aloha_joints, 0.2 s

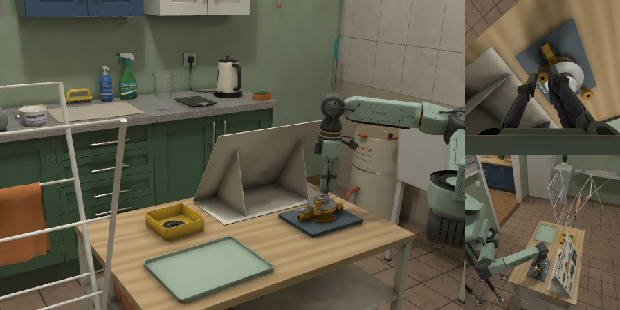R joints 87 112 -81 103 -66 93 165, 630 -244 103, 0 0 -100, -56 83 0, 21. Torso joints 618. Base. Camera 95 1178 681, 50 -81 -31, -85 -53 3
[1.515, 1.961, -1.421, 1.804, -1.159, 1.617, 2.882, 0.18, 0.618, 0.000, 0.000, 0.000]

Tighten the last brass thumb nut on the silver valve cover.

[1.515, 1.961, -1.421, 1.804, -1.158, 1.617, 2.881, 0.30, 0.618, 0.000, 0.000, 0.000]
